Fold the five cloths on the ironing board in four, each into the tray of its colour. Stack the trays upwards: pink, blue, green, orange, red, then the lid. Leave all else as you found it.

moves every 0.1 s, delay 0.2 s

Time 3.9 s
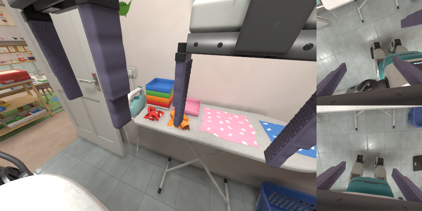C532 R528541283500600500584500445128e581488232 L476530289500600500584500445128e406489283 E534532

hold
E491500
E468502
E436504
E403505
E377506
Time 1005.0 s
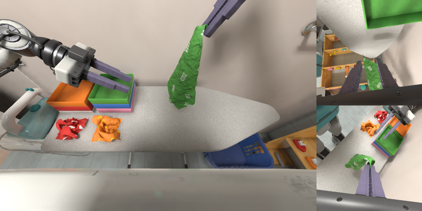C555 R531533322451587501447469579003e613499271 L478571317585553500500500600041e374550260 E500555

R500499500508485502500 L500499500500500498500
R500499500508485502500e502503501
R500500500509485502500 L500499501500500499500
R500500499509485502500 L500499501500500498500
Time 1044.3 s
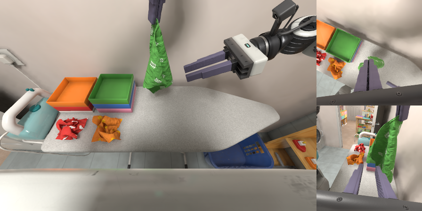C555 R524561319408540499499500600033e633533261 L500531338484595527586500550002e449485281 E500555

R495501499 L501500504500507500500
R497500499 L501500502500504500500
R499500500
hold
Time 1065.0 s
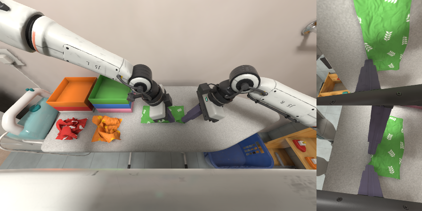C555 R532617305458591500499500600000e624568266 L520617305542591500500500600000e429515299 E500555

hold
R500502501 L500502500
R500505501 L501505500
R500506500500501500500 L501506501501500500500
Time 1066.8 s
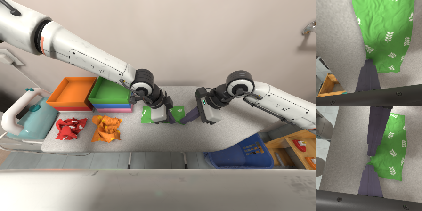C555 R532620306458591500500500600000e624569266 L520619306542591501499499600000e430515299 E500555

R499502500
hold
hold
R499503500
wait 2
L499501500
L496501500
L495501500499500500500
L494501500
L494501500
L494501500500500502500
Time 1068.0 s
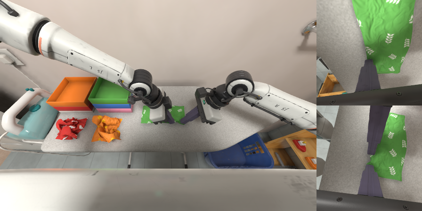C555 R532620306458591500500500600000e623569267 L519619306542591500500500600000e428516299 E500555

L493501500500500503500
L493501500500500503500
L493500501500500503500
L494500501500500503500
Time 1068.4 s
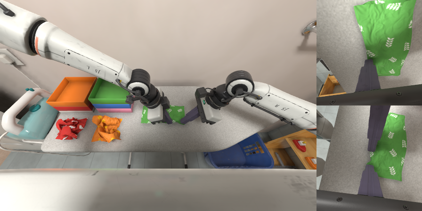C555 R532620306458591500500500600000e623569267 L516620305539592500500500600000e428515298 E500555

L494500501500500503500
L493501500500500503500
L493501500500500503500
L493501500500500503500
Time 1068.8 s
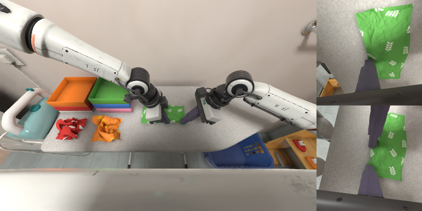C555 R532620306458591500500500600000e623569267 L513620306535594500500500600000e428514298 E500555

L494501501500500503500
L494500501499500503500
L494500501500500504500
L493500500500500503500
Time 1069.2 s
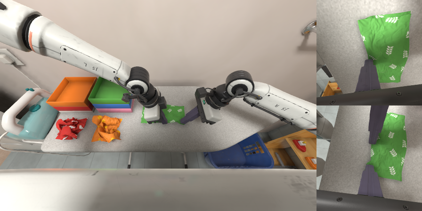C555 R532620306458591500500500600000e623569267 L510620306531595500500500600000e428513298 E500555

L493501500500500503500
L493501501500500503500
L494500501500500503500
L494500500500500504500
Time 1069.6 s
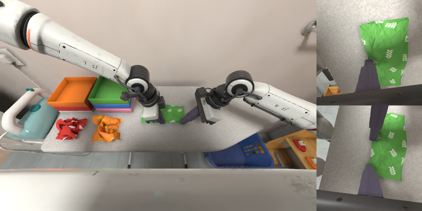C555 R532620306458591500500500600000e623569267 L507620306526596500500500600000e428512297 E500555

L493501500500500504500
L493501500500500503500
L493500500500500503500
L493500500500500504500
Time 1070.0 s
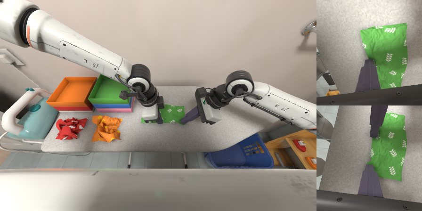C555 R532620306458591500500500600000e623569267 L505620306522598500500500600000e429511297 E500555

L494501501500500504500
L494501501500500503500
L493501500500500503500
L493500500499500503500
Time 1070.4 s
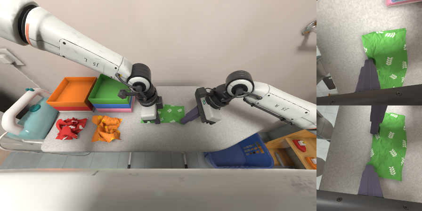C555 R532620306458591500500500600000e623569267 L502620306517599500499500600000e430510297 E500555

L493500500499500504500
L493501501500500503500
L494501501500500502500
L493501500500500502500
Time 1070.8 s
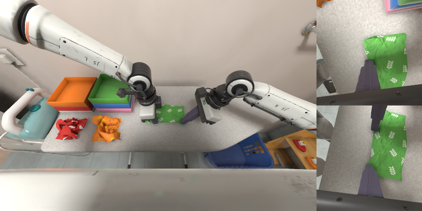C555 R532620306458591500500500600000e623569267 L499620306512599500500500600000e431509297 E500555

L493500500500500502500
L494500500500500502500
L494501501500500502500
L494501500500500502500
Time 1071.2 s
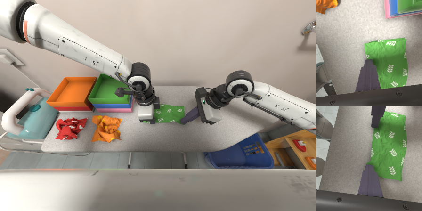C555 R532620306458591500500500600000e623569267 L496620306509600500500500600000e430509296 E500555

L494500500500500502500
L494500501
L494500501500500502500
L494500501
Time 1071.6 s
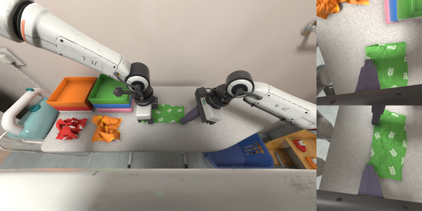C555 R532620306458591500500500600000e623569267 L493621306506600500500500600000e430508296 E500555

L494500500500500502500
L494501500e500497499
L494501500e499496498
L494500500
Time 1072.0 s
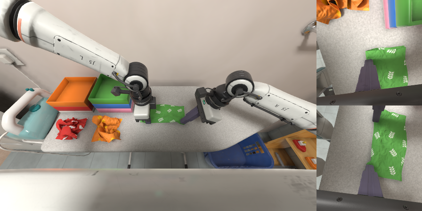C555 R532620306458591500500500600000e623569267 L491621306504600500499500600000e429507296 E500555

L494500500500500501500
L494500501
L494500501
L494500501e493504500
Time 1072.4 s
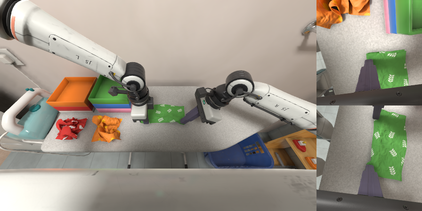C555 R532620306458591500500500600000e623569267 L488621306503600500500500600000e428506295 E500555

L494501500500500501500e493505501
L496501500
hold
hold
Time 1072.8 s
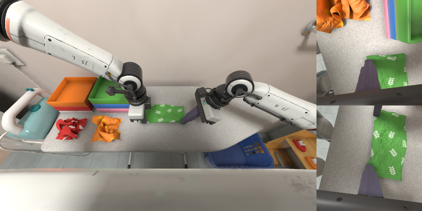C555 R532620306458591500500500600000e623569266 L486621306502600500500500600000e426508295 E500555

hold
L499501501
L499503501
L500504500
L500504500
hold
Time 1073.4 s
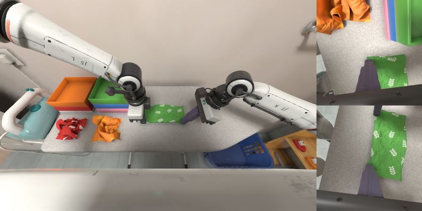C555 R532620306458591500500500600000e623569267 L485621306502600500500500600000e425508295 E500555

hold
R504488500 L501490500499501500500
R509475500499500500510 L503477500499502500510
R513474502500500501507 L507476501500507500507
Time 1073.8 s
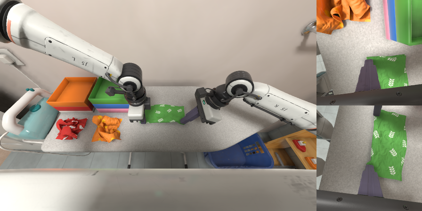C555 R532618305458591500500500600000e624568266 L485620306501600500500500600000e425507295 E500555

R515482503500499502510 L509484502500512500510
R517487506500499503500 L511490504500515500500
R519489510500500503505 L512492505500516501505
R521490512500500503500 L515493505500516501500
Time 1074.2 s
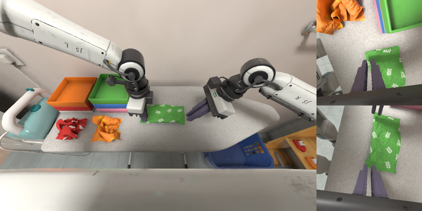C555 R540609308455589500500500600006e628563263 L490611307501600500519500598004e425505293 E500555

R522491512500500503506 L516494506500516500517
R521492512500500503500 L516496507500517500500
R519491512500500503504 L517498506500517500504
R517491511499500503500 L517500505500517500500
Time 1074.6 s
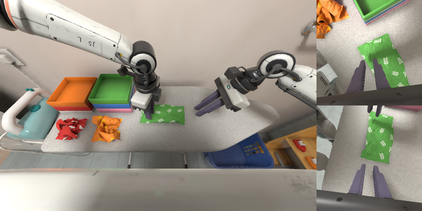C555 R549605313451587500500500600025e631560259 L497609310500600499543501590026e430507296 E500555

R516491511500500503504 L517500505500518500504e516504504
R515491510500500503500 L517500505500519500500
R514491509500500503504 L518500505501518500504
R513491509500500502500 L519501505501518500500
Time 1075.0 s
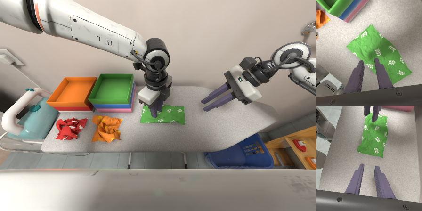C555 R555601317447585499499501600029e633558257 L503609312500600499563501577029e437510298 E500555

R513492509500500502504 L519500505500518500504
R512492509500500503500 L519500505500518499500
R511492509500500503503 L518500504500518499503
R509491509500500502500 L518500504500518500500
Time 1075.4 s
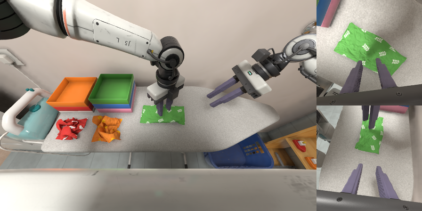C555 R561597321444583499499501600037e633557257 L511609314500600499582501557037e443514300 E500555

R509491509500500502500 L518501504500518500500
R508491509500500503500 L518502503500517500500
R508491509500500503500 L518504503500516501503
R507492509500500502500 L517506503500516501500
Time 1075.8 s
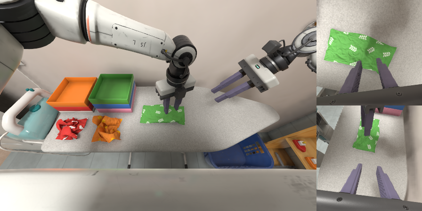C555 R565593325440580499499501600040e633556258 L519609315500600499594501533040e450518301 E500555

R506492509500500502503 L517508503500516501500
R505491509500500502500 L516509503500515501500
R505491508500500502504 L516510502500514501500
R504493508500501502500 L515510502501513501500
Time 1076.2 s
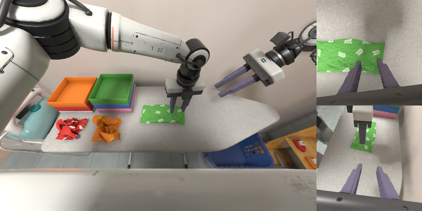C555 R568589329437578499499501600040e631556261 L527612317497600499600503509043e459523300 E500555

R504494507 L513509502501511501503
R502496504501500501500 L508505502500507500500
hold
R500500500500500500500
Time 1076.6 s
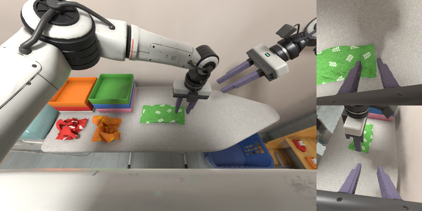C555 R569587332436577499499500600044e630556262 L532616318496600499600504493047e465527300 E500555

hold
hold
hold
L499505500
L499510500501500500500
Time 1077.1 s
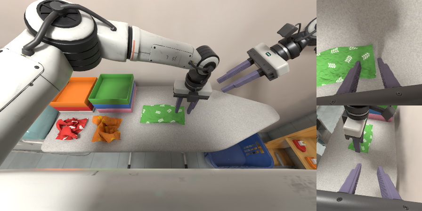C555 R569587332436577499499500600044e630556262 L532616318496600499600504493046e465527300 E500555

L499513500
L499511500
L500507500500499500500
hold
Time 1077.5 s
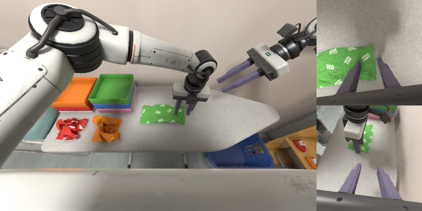C555 R569587332436577499499500600044e630556262 L532620318496600500600504493046e465529300 E500555

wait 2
L500501500
L500503500
L500505500
L499507500
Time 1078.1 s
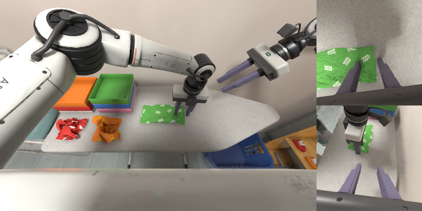C555 R569587332436577499499500600044e631556262 L532622318496600500600504494046e465530300 E500555

hold
L499506500
hold
hold
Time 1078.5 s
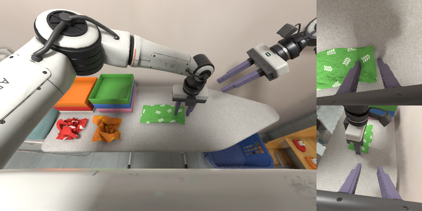C555 R569587332436577499499500600044e631556263 L532622318497600500600503494046e465530300 E500555

L499505500500500501494
L498505500
L497505501500500502488
L496505501
L495505500500500502492
L493505500
L494505500500500502493
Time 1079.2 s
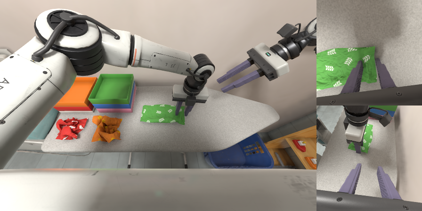C555 R569587332436577499499500600044e630556263 L531622318496600500600504494029e465530300 E500555

L493505501
L495505500500500502495
L494504500
L495505500500500502495
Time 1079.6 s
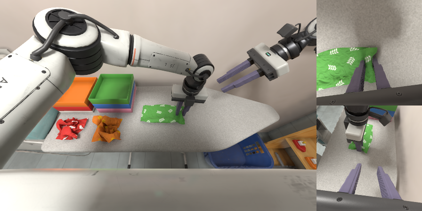C555 R569587332436577499499500600044e630556263 L530622318494600500600506494018e465530300 E500555

L494505500
L495505500500500502500
hold
L495505500
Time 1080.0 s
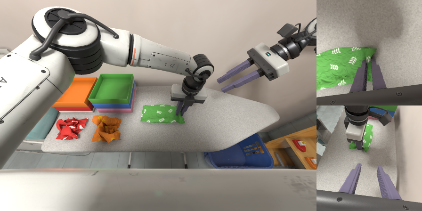C555 R569587332436577499499500600044e630556263 L529622318493600501600507494013e465530300 E500555

hold
hold
L497500500500500501497
L495501501500500501494
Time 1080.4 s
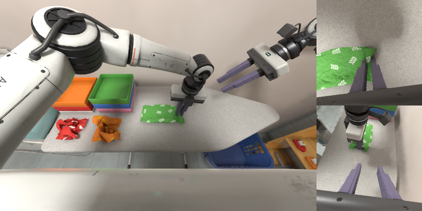C555 R569587332436577499499500600044e630556262 L529622318493600501600507494013e465529300 E500555

L496501501
hold
hold
L499501500500500501495
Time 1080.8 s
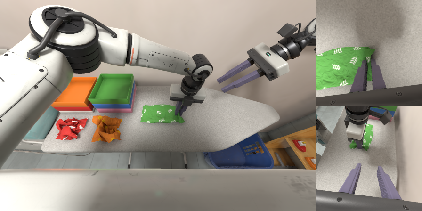C555 R569586332436577499499500600044e631556262 L527621318492600501600508494010e464529300 E500555

L499500500500500501495
hold
hold
hold
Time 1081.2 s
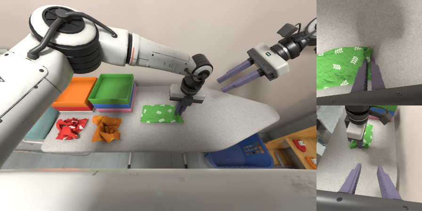C555 R569587332436577499499500600044e630556262 L527621318491600501599509494009e464529300 E500555

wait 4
L498495500500501498500
L496490500500501496500
L495486500499500496500
L494484500499500497500
L494484500499499497500
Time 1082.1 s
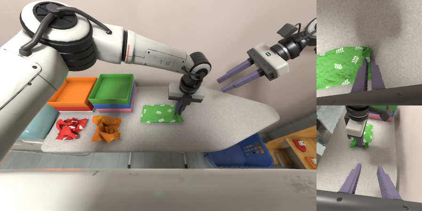C555 R569587332436577499499500600044e631556262 L526619318495600501600505493009e459527301 E500555

L494485501
L493486501500499498500
L494489501
L496493501500499499490
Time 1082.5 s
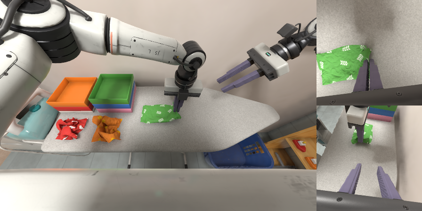C555 R569587332436576499499500600044e631556262 L523612318499600500600501494004e453523301 E500555

hold
hold
hold
hold
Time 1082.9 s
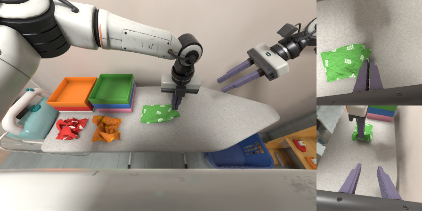C555 R569587332436577499499500600044e630556262 L522609318500600500600500495004e451522301 E500555

hold
hold
R498500500 L495493500
R495499501500500501500 L488486501500500499500
R492498501500500502500 L484481501
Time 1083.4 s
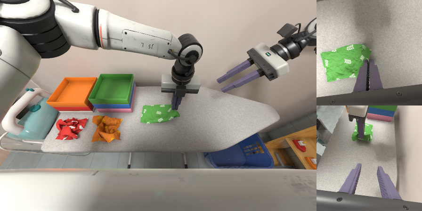C555 R569587332436577499499500600044e630556262 L522609318500600500600500495004e450521301 E500555

R491498502 L484480501499499499500
R491498502500500501500 L484479502499499499500
R489498502500500502500 L482479503500499498500
R486498502500500502500 L480478502e478486494
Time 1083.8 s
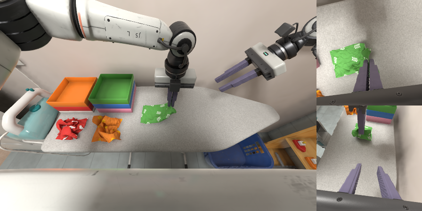C555 R566586332434575499499500600044e630557264 L515601319502600500600498496004e442516300 E500555

R483497503500500502500 L479477502500499499500
R481496504500500502500 L479477503
R479495504500500503500 L479477504499499499500
R477495505500500503500 L479477505
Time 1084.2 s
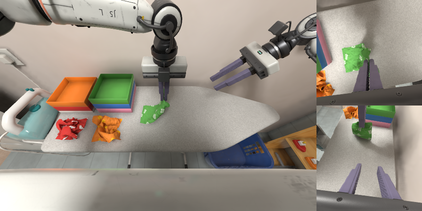C555 R558584334432573499499501600044e627558267 L505589320504600500600496497004e431511298 E500555

R477495505500500503500 L479477506500499499500
R477496505500500503500 L480477508
R477496504500500503500 L481476511500499500500
R478496504501500503500 L483477513
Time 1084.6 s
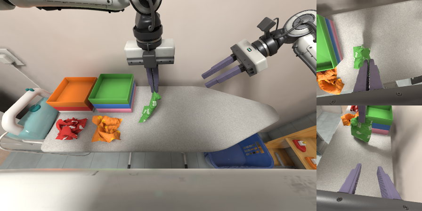C555 R549582336429570499499501600044e624560271 L497580322506600500600494498004e423508294 E500555

R479496504 L483479515500499499500
R479495505500500502500 L484481516500499499500e492495495
R479495505500500503500 L484483516500499499500e495495496
R481495504 L486486517e498497498
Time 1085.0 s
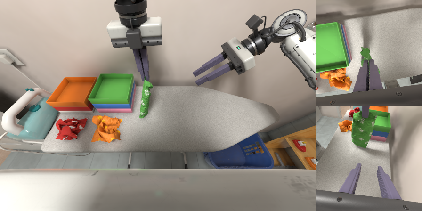C555 R538580338426568499499500600044e620561275 L489570329507600500600493500004e419506292 E500555

R482495504500501502500 L487488519500500499500
R482495504500501502500 L488490519
R485497503500500502500 L490492517
R491498502 L494495511
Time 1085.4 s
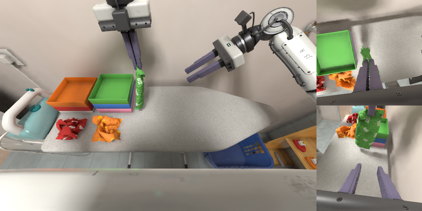C555 R530578339424565500500500600044e617562279 L483564337509600500600491500004e418506292 E500555

hold
hold
hold
hold
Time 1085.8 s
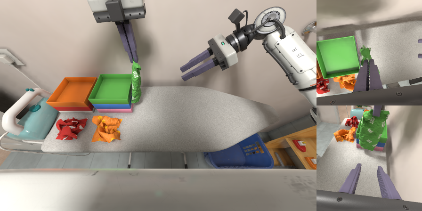C555 R528578340423564500500500600044e615562280 L481563340508600500600492500004e418506292 E500555

hold
R501500499
hold
hold
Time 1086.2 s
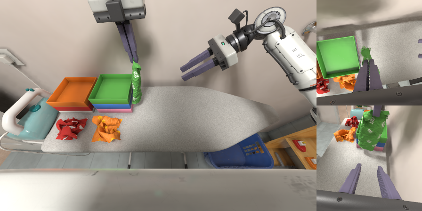C555 R528578340423564500500500600044e616562280 L481563340508600500600492500004e418506292 E500555

hold
hold
hold
hold
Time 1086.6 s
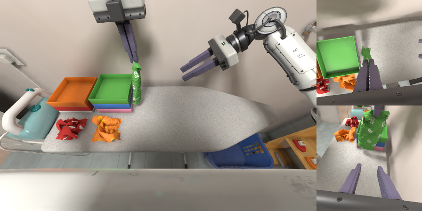C555 R528578340423564500500500600044e616562280 L481563340508600500600492500004e418506292 E500555

R495500500 L494501501500499498500
R490500500 L488502501500499496500
R487500500 L484503502500500495500
R487500500 L484503502500500496500
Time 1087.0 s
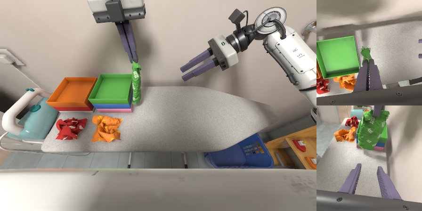C555 R526578340423564500500500600044e615562281 L478563340511599500599489501004e415507291 E500555

R487500500 L484503502500500496500
R486500501 L483503501500500495500
R485500500 L481504501500500495500
R484500500 L481505502499500495500
